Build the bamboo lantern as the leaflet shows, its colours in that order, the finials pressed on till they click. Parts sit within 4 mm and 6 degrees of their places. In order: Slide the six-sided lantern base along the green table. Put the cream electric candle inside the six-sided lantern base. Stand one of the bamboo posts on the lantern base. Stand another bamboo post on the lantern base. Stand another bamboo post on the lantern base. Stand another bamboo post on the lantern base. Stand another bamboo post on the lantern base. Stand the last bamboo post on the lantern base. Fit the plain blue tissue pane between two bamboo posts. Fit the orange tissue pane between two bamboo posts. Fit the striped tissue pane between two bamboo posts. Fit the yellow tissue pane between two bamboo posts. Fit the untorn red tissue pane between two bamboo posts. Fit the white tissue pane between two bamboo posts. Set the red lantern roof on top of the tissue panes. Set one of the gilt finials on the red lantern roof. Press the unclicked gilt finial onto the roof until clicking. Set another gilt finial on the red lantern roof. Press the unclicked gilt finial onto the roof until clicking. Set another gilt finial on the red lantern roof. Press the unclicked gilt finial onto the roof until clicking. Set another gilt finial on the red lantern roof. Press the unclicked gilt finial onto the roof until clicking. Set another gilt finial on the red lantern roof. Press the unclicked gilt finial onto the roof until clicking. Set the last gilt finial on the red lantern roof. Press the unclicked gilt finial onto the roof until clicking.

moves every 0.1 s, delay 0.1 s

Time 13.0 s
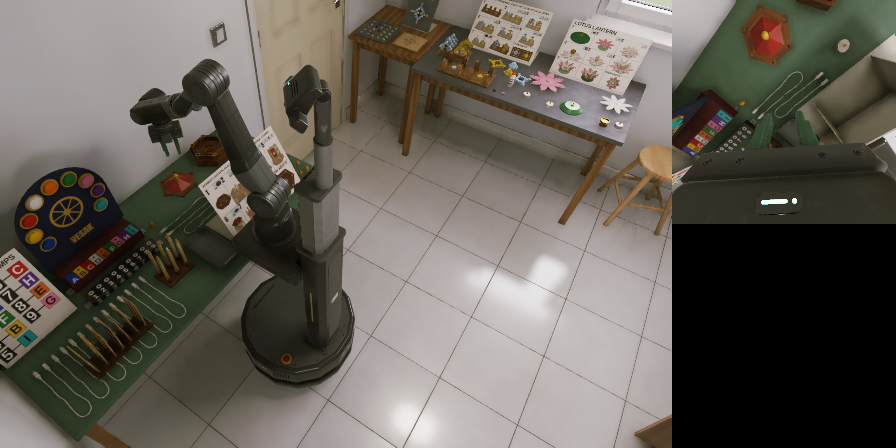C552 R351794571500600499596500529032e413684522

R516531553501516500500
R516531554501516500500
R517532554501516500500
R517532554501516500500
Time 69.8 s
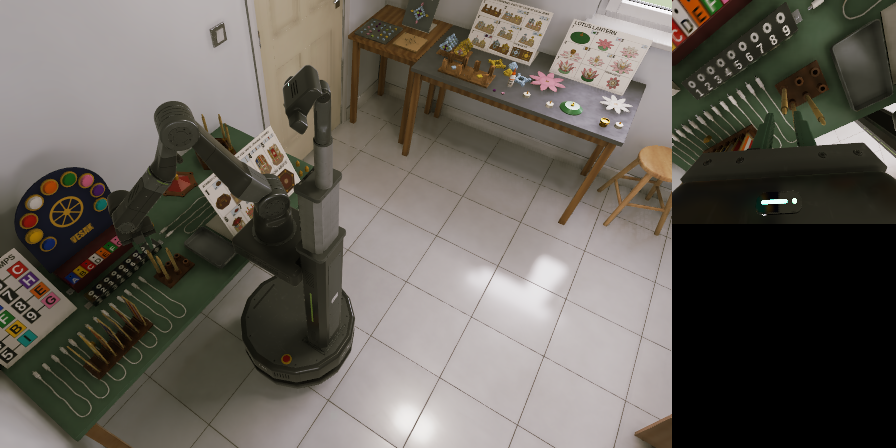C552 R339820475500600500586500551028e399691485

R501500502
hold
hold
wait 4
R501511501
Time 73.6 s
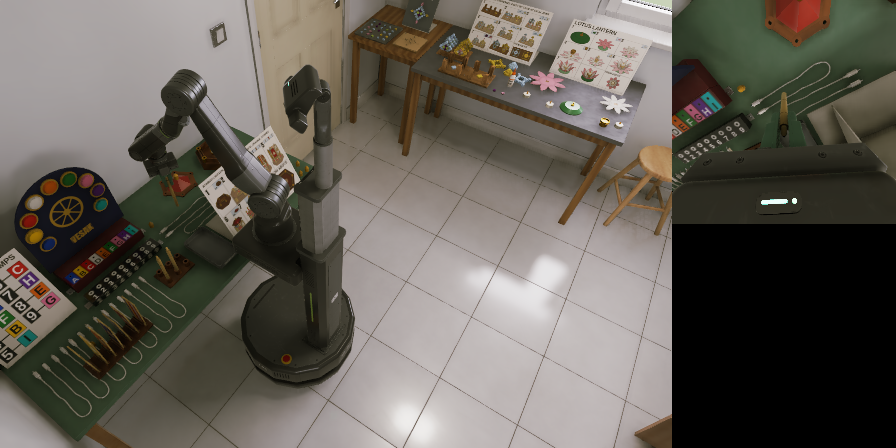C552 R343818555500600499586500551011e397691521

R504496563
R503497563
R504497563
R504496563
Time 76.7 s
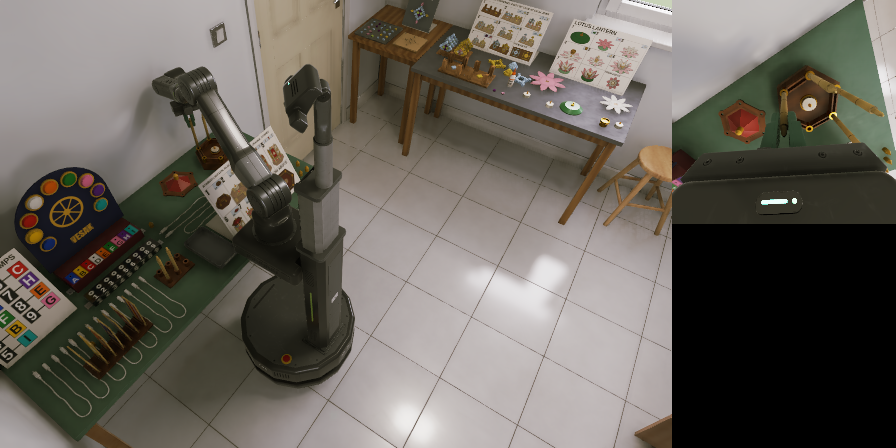C552 R347819641500600500586500551011e390719570

R500511500
R500511499
R501510499
R501506499
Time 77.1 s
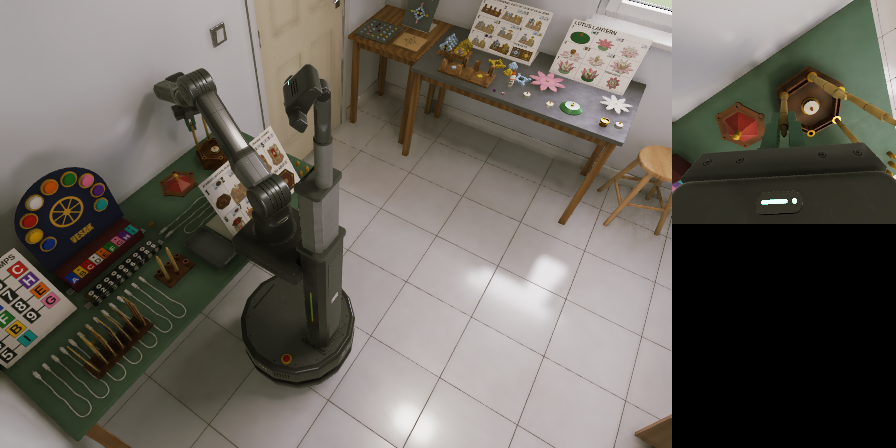C552 R346825641500600500586500551011e389721571

hold
hold
R500499499500500500513
hold
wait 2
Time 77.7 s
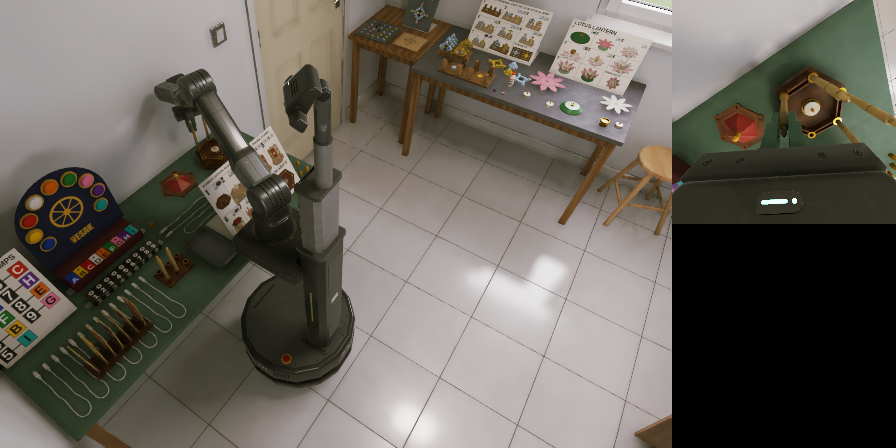C552 R346825641500600500586500551011e388722572

hold
hold
hold
hold
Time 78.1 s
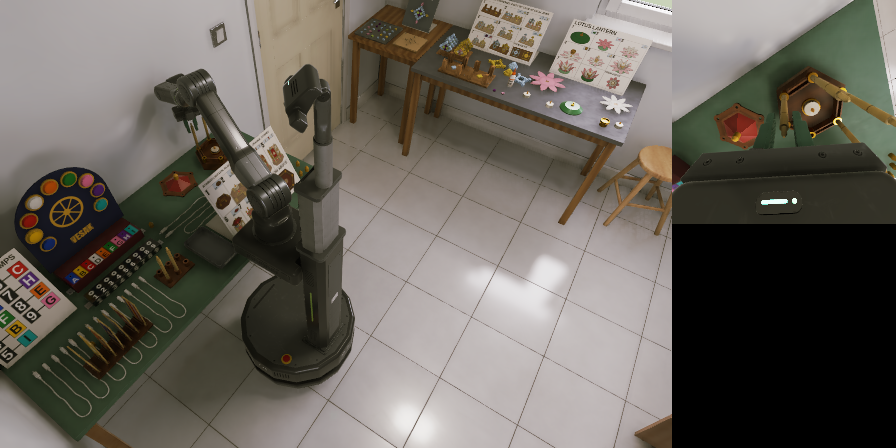C552 R346825641500600500586500551024e388722572

hold
hold
R501498499
R501492499
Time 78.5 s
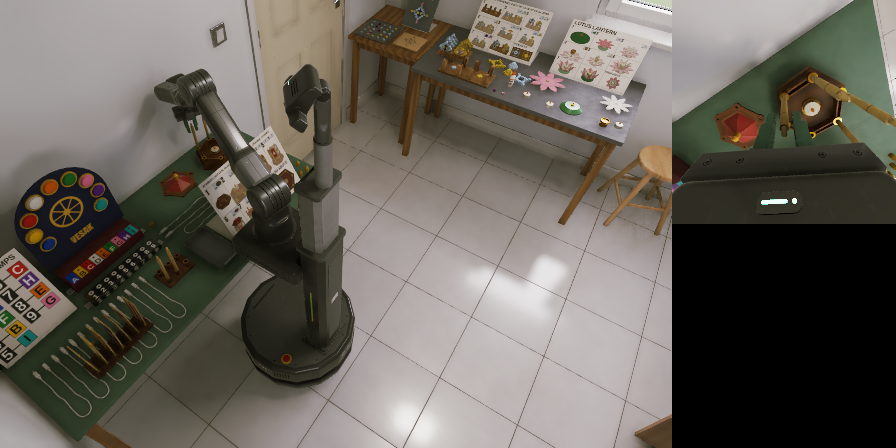C552 R346825641500600500586500551024e389722571

R500484499
R500474499
R501468496500500500503
R501465486
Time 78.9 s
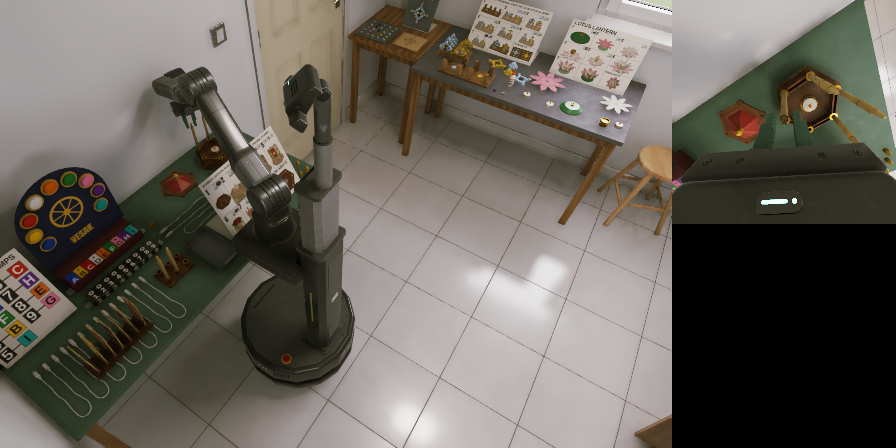C552 R347815641500600500586500551024e391717569

R501469472
R502482455
R503496442
R504501436
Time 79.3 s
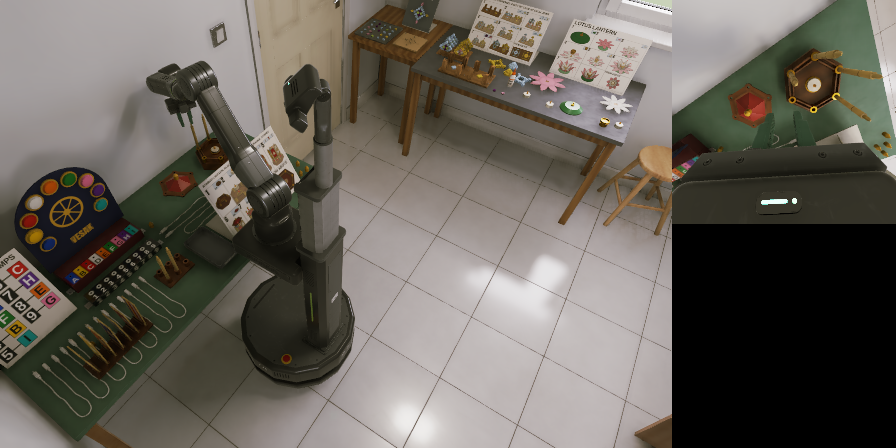C552 R347807623500600500586500551027e395704556

R504502436
R504502436
R504502436
R503501436
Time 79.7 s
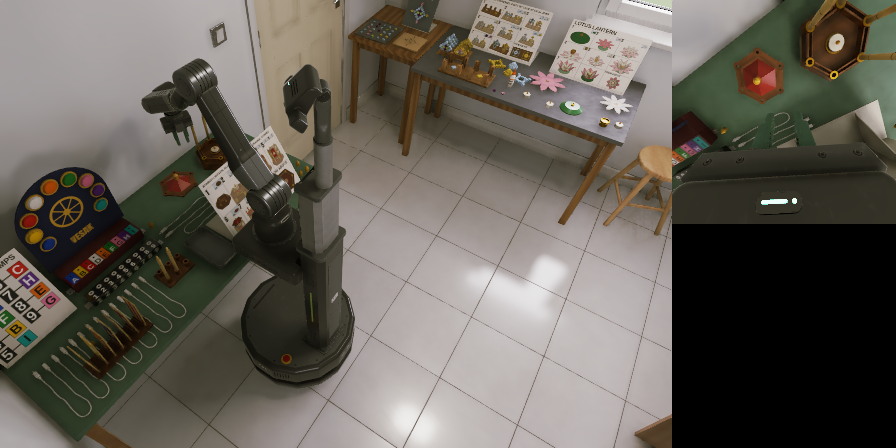C552 R349808598500600500586500551027e398696544

R503501437
R504502437
R504502437
R504502437
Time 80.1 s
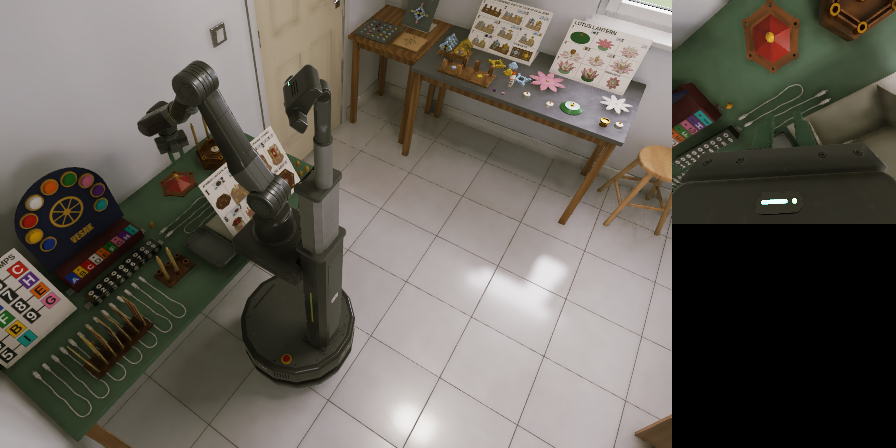C552 R350809570500600501586500551027e403689529

R504502437
R504502437
R503502437
R503502437
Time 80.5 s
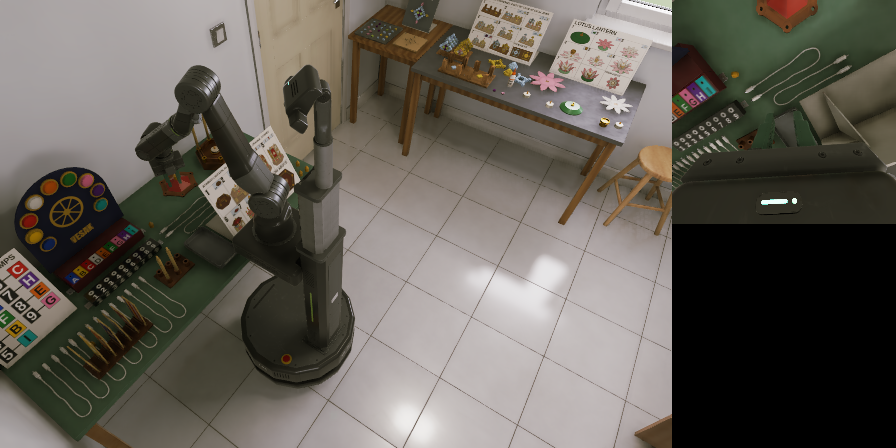C552 R352810542500600501586500551027e409684516

R503502437
R503501437
R503502437
R503502437
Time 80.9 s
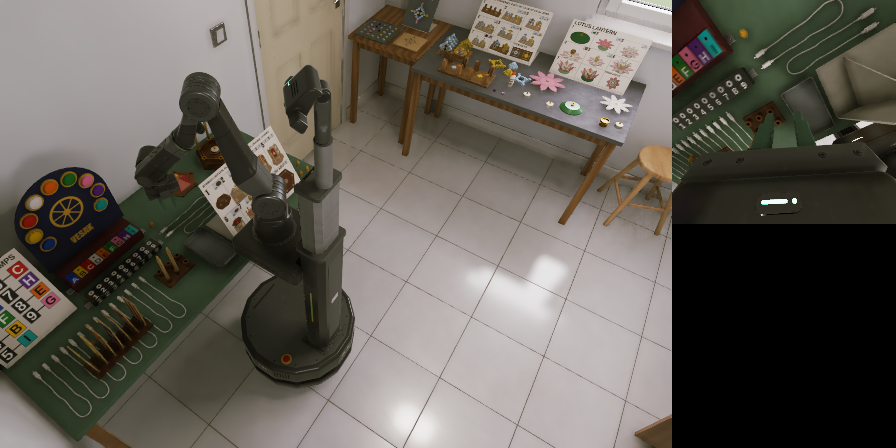C552 R353811513500600501586499551027e413683504

R503502437
R503505439
R502509445
R501516463
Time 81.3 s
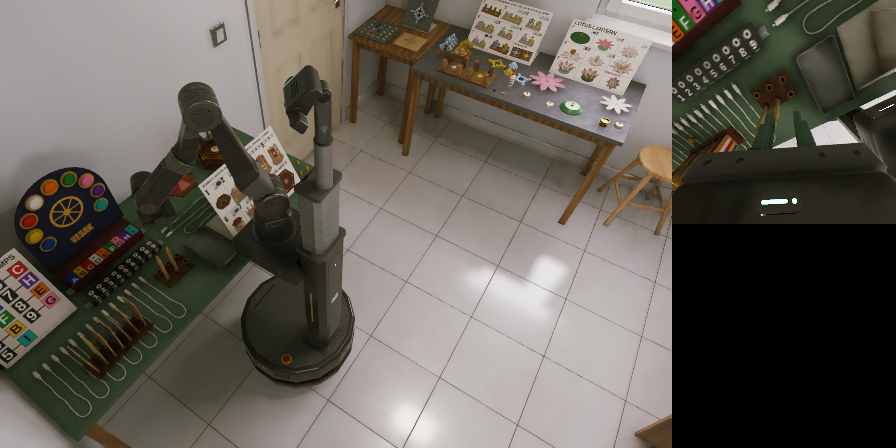C552 R355814486500600501586499551027e414683494

R500521482
R499515494
R499505499
hold
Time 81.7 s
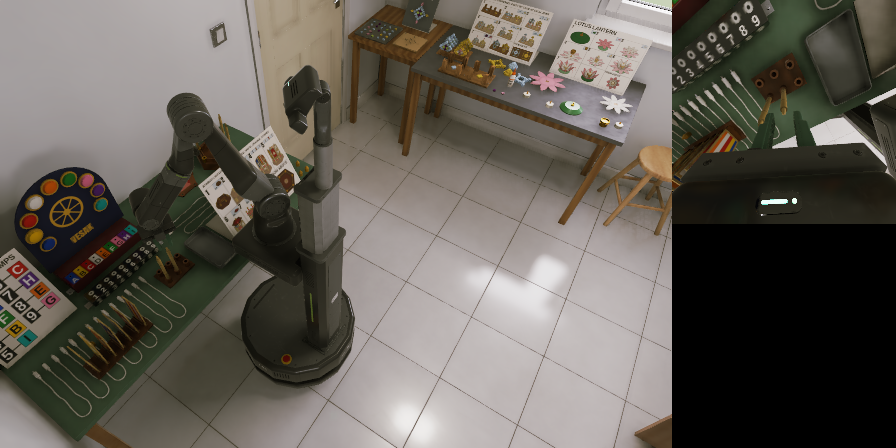C552 R355820478500600500586500551027e408686487

hold
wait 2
R501500502
hold
hold
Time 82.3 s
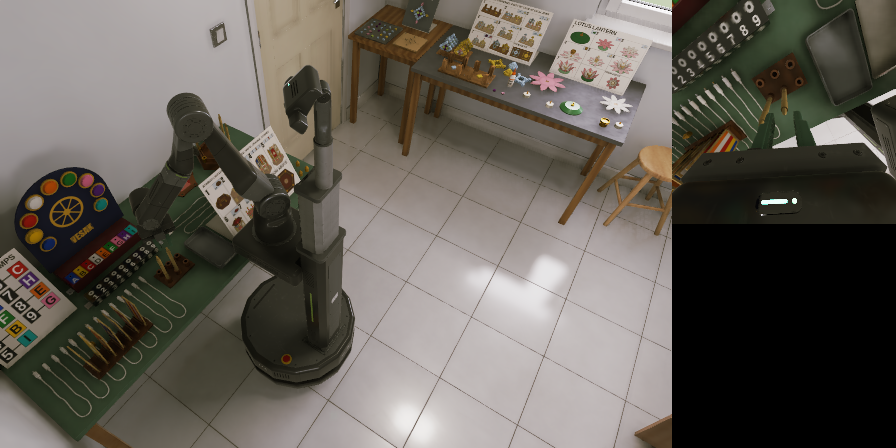C552 R355821479500600500586500551027e408686487

hold
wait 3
R501511501
R501523502
R500528502
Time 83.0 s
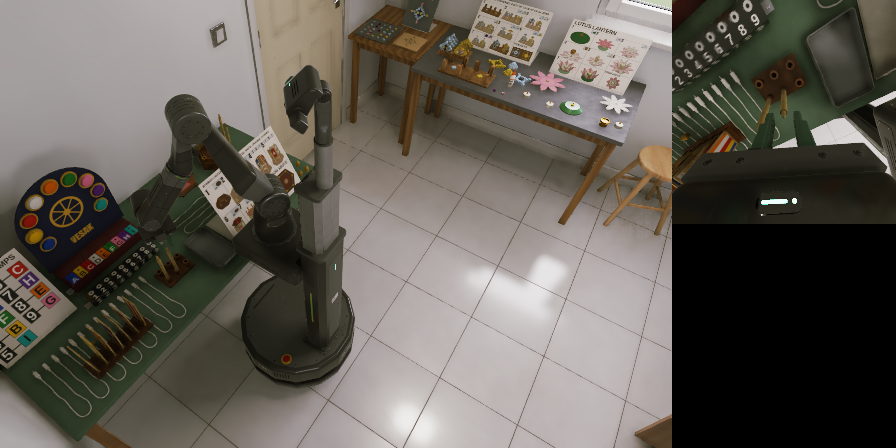C552 R355824479500600500586500551027e407687486

R500525502
R501515501
hold
hold
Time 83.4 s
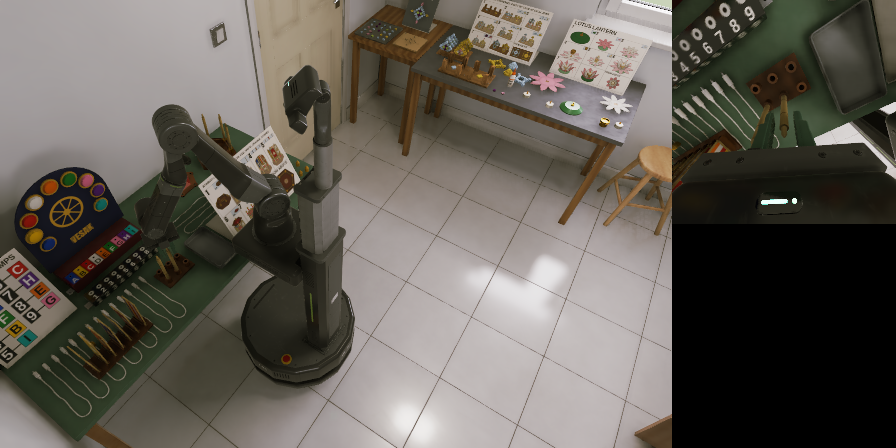C552 R355833479500600500586500551027e398692482

R501499501500500500473
hold
hold
hold
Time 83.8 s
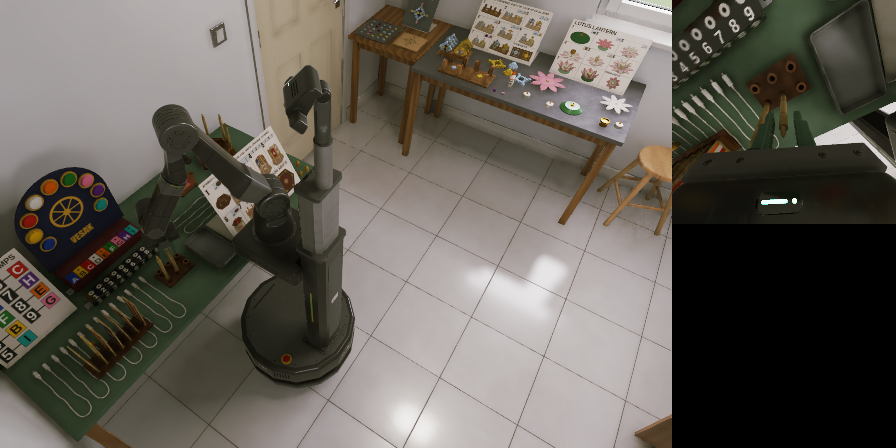C552 R355833479500600500586500551025e398692482

hold
hold
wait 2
R501485500
R501469502
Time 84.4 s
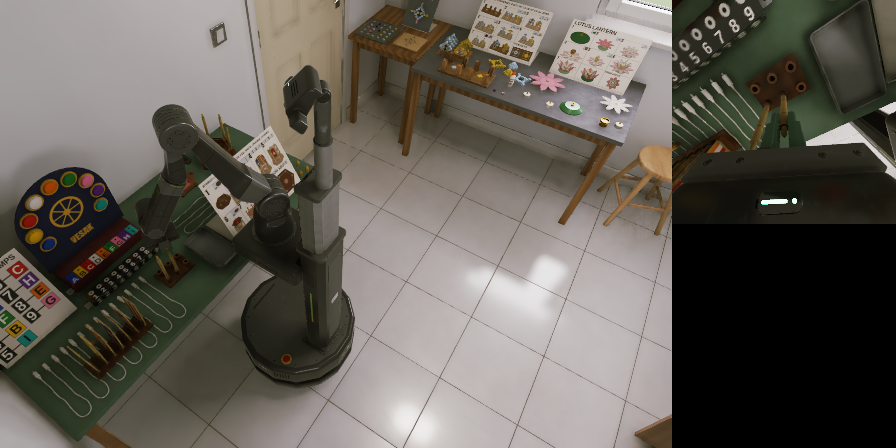C552 R355830479500600500586500551011e400691483

R503458511
R504457523
R506470540
R508486555
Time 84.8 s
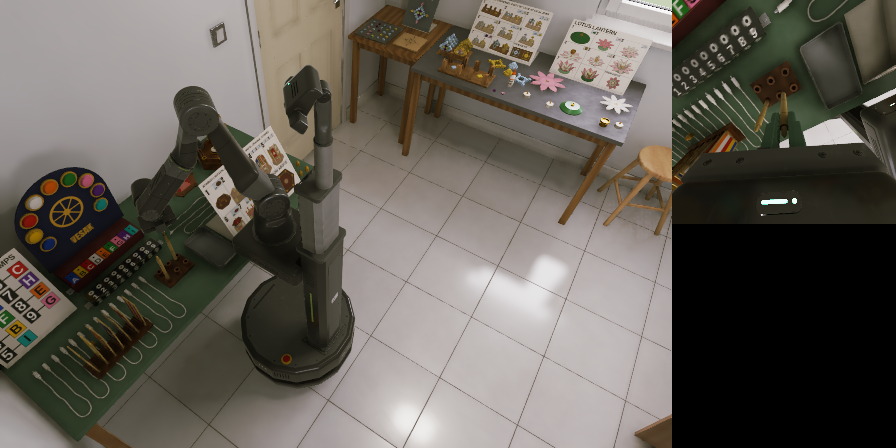C552 R356815486500600500586500551011e412684491

R509496562
R509500563
R509501563
R509501562
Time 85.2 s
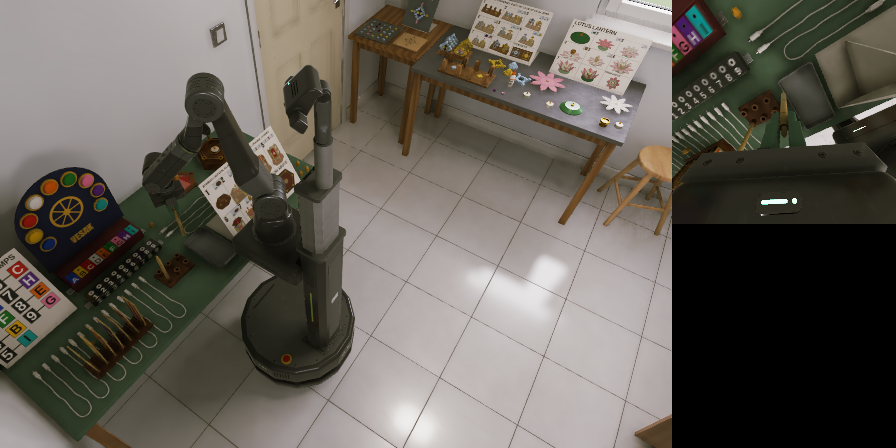C552 R360813513500600499586500551011e416682502

R509501562
R509501563
R509501563
R509501563
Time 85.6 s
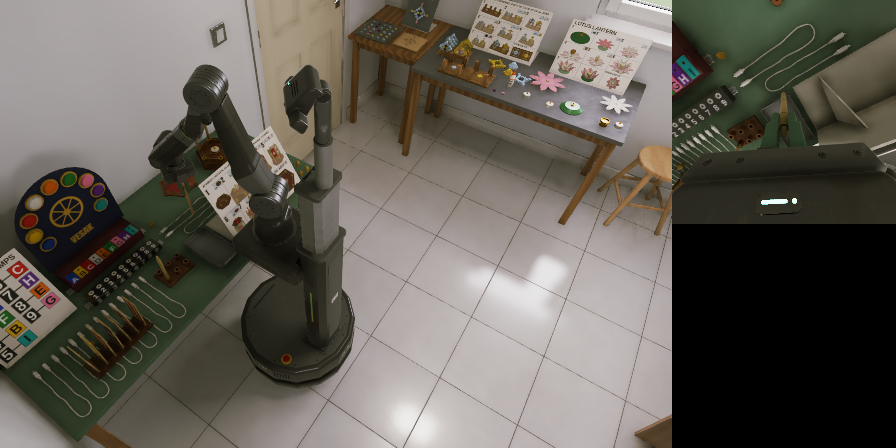C552 R364813544500600499586500551011e414682515

R509501563
R510501563
R509501562
R509501562
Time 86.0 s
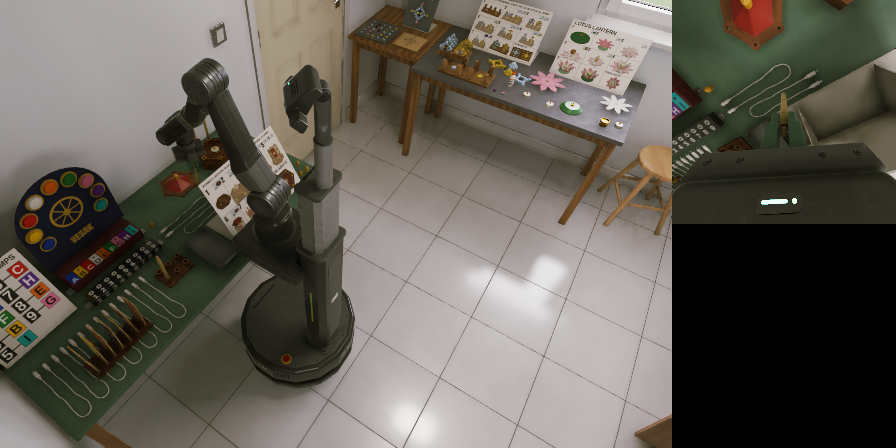C552 R368813571500600499586500551011e411685528

R509501563
R509501563
R509501562
R510501562
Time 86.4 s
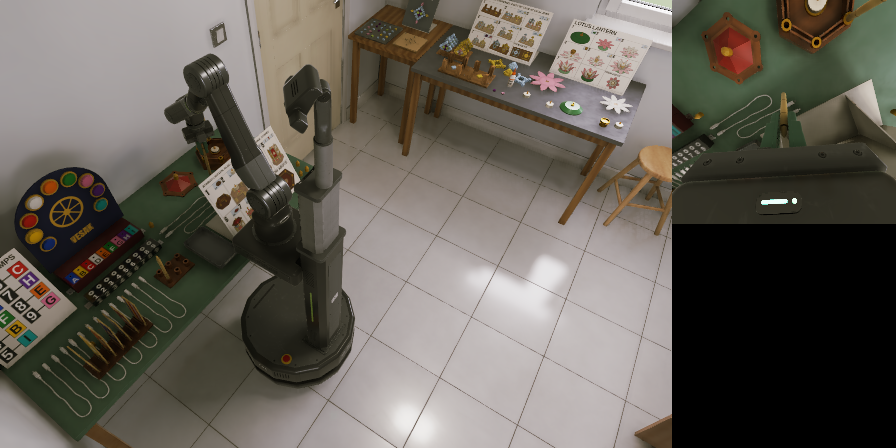C552 R371813596500600499586500551011e409689539

R509501561
R508502556
R507508541
R505513524
